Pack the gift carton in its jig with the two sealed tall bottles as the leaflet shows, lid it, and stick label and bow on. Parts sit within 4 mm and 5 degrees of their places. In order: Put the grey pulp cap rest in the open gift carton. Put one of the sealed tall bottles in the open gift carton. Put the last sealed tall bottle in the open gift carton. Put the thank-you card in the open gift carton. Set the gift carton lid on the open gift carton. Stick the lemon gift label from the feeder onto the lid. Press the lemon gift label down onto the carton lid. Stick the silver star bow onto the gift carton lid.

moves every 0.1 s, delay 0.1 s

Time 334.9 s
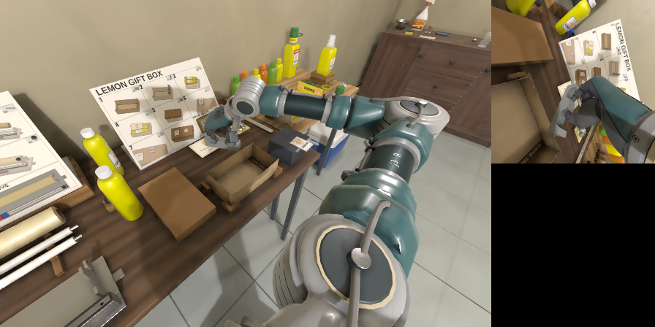C546 R487601381512594532408499538012t515529624i515567625m506545563r490542556l478541551e580555321 E444545

R555510504500527499500
R545514503500522499500
R531515502500515499500
R520512501500510500500
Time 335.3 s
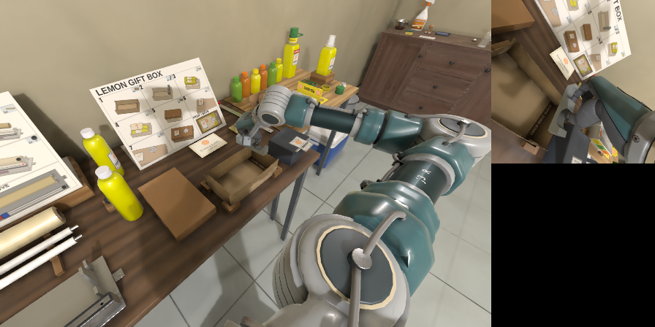C546 R508605382523594525426500568012t515529624i515567625m506545563r490542556l478541551e588556312 E444545

R509506500e502505496
R503502499e501504498
R500499499500500499500
R500500499
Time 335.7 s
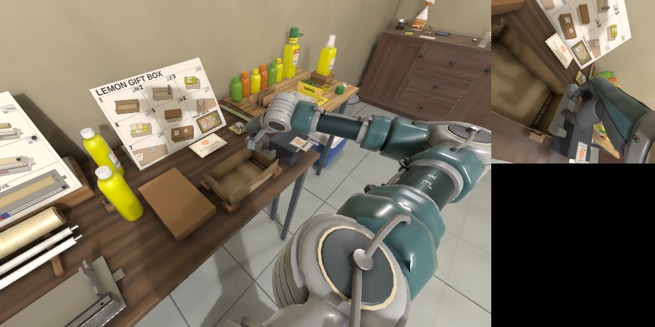C546 R512608382524594523431500572012t515529624i515567625m506545563r490542556l478541551e589557311 E444545

hold
hold
hold
R499500499
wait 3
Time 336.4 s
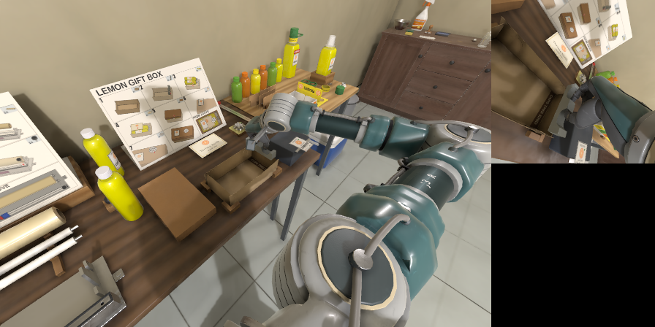C546 R512608382525594523431501572012t515529624i515567625m506545563r490542556l478541551e588557311 E444545

R501508498500502501500
R502518498500503501500
R502526498
R500529499
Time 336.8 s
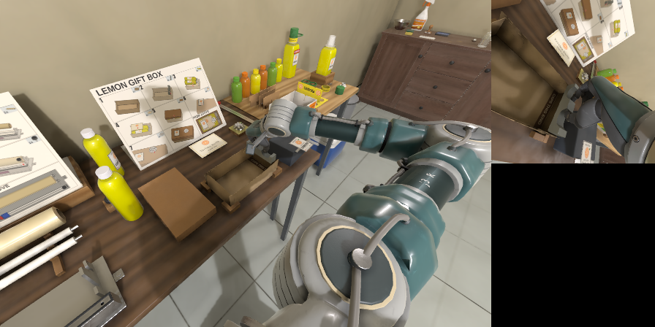C546 R513615382525594522433500574012t515529624i515567625m506545563r490542556l478541551e588556312 E444545

R500528499
R500524499e498502503
R501518499e498505502
R500513500e499502502
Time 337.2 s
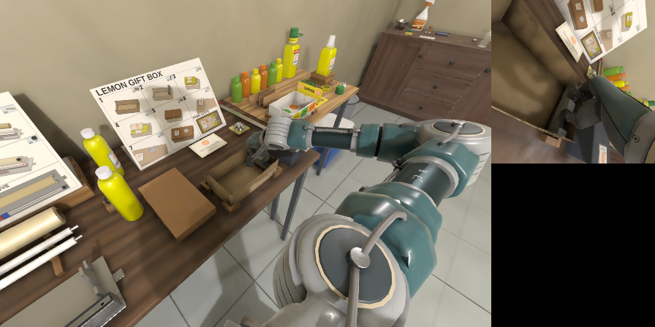C546 R513625382525594522433500574012t515529624i515567625m506545563r490542556l478541551e587557313 E444545

R500507499
R500502499
hold
hold
Rt501504499i500496499
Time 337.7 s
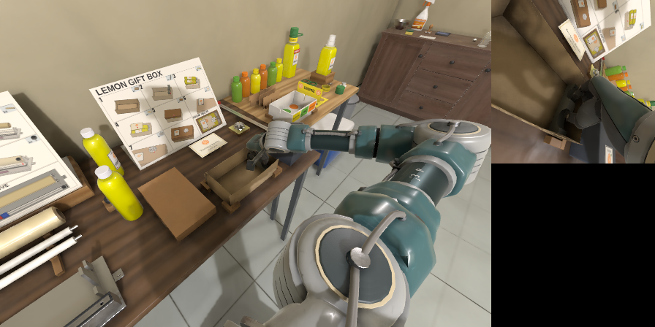C546 R513626382525594522433500574012t515529624i515567625m506545563r490542556l478541551e587557314 E444545

Rt501500500i500499500
Rt500499500i500501500
Rt499499500i500502500
Rt499498500i500502500
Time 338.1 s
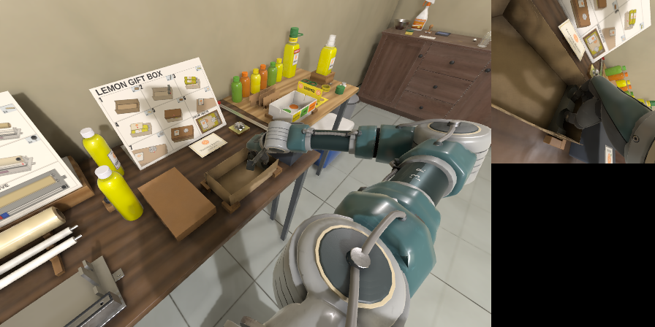C546 R513626382525594522433500574014t515528624i515568625m506545563r490542556l478541551e587557314 E444545

Rt500497500i500503500
Rt500490500i500508500m500499504r500500503l500499501
Ri500506500m500498507r500499504l500498505
Rm500498507r500497504l500499504
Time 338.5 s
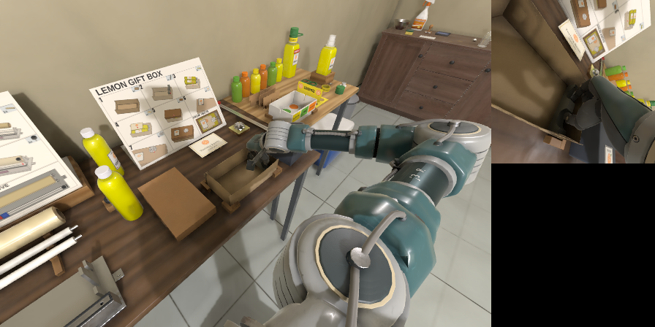C546 R513626382525594522433500574023t515521625i515574625m506544565r490542558l478541551e587557314 E444545

Rm500500506r500499505l501499506
Rm500500505r500499505
Rr500500504l501500504
R500494499l500500502
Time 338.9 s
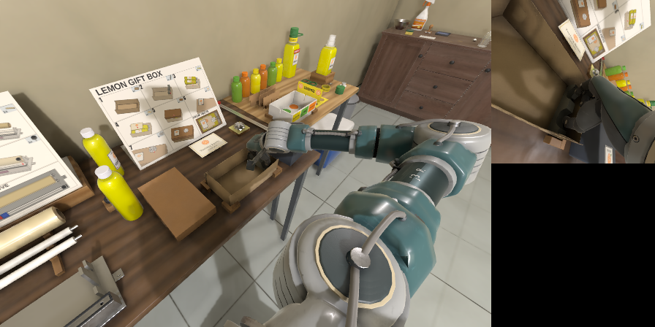C546 R513626382525594522433500574027t515518624i515576625m506543573r490540564l479539558e587557314 E444545

R500483499r500500501
R498471499
R496462497
R490455495500500501500e500502499
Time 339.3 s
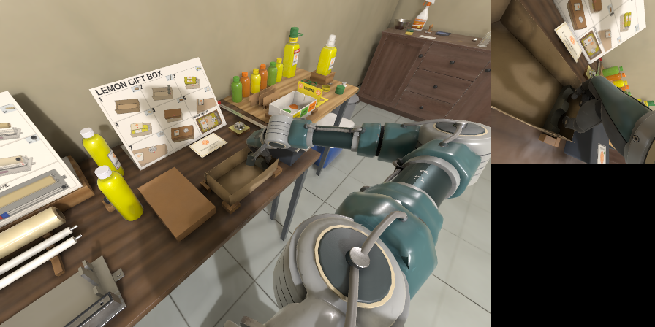C546 R513618382525594522433500574027t515518624i515576625m506543574r490540566l478539560e588556312 E444545

R482449491499500501500e496504505
R473445487498500502500
R467444484497500502500
R462446481497500502500
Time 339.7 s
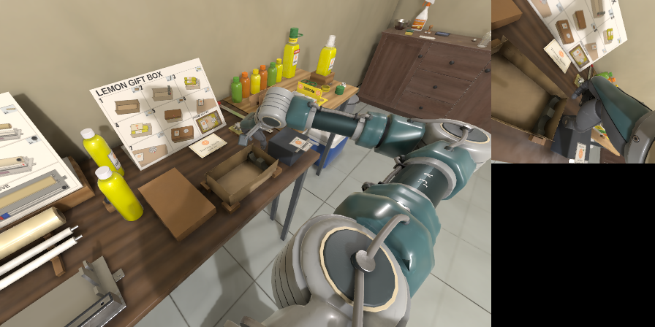C546 R505598378522595521433499574027t515518624i515576625m506543574r490540566l478539560e584557316 E444545

R457451478497500503500
R452459476497500503500
R447468474496500504500
R442477471496499504500
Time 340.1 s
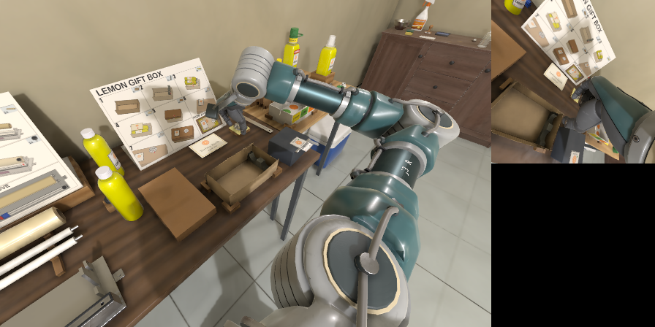C546 R487579370518597517432500574027t515518624i515576625m506543574r490540566l478539560e571553330 E444545

R440486470496499504500
R440494469496499504500
R440498469496500504500
R440500468496500505500e449486518
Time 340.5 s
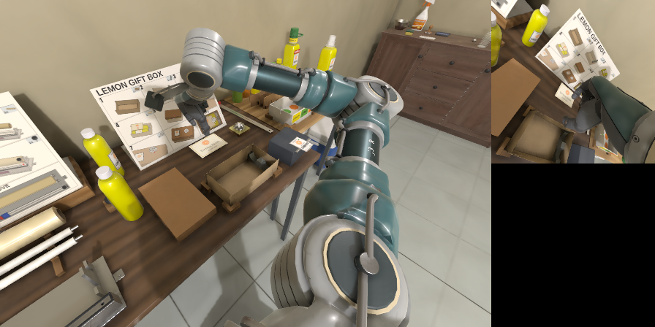C546 R462574358512599511432500573027t515518624i515576625m506543574r490540566l478539560e550548342 E444545

R440501468496500505500e446486514
R440501469496499505500
R440504468496499504500
R442504469496499505500
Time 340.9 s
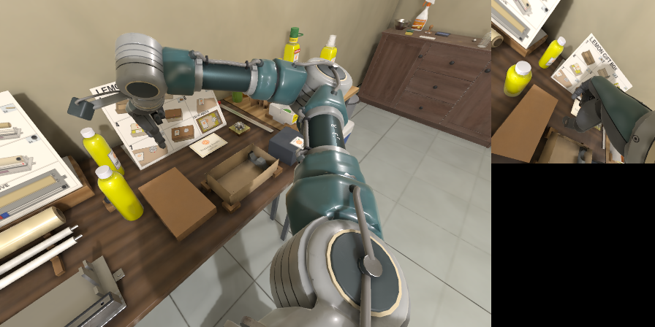C546 R437575345507600505431501573027t515518624i515576625m506543574r490540566l478539560e527542347 E444545

R446505471497499505500
R456504476497500504500
R468504482498500503500e471497497
R481502489e484498498
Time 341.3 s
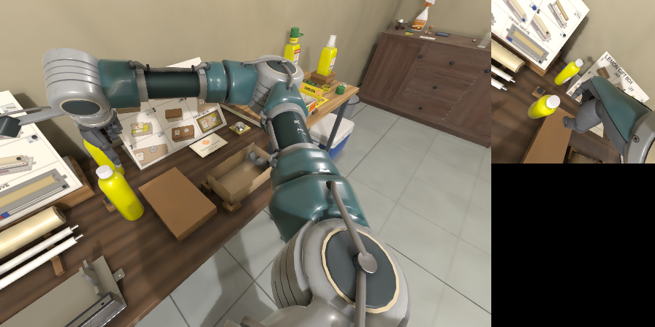C546 R417577335502600501431501572027t515518624i515576625m506543574r490540566l479539560e509542346 E444545

hold
hold
hold
R500499498
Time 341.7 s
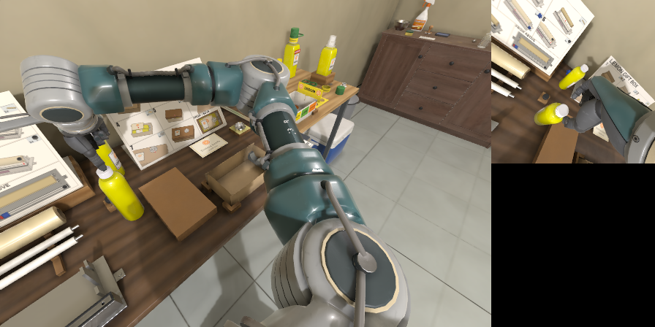C546 R413578333500600500431500572027t515518624i515576625m506543574r490540566l479539560e507542346 E444545

R500500498
R501505497
R502512496
R502516496
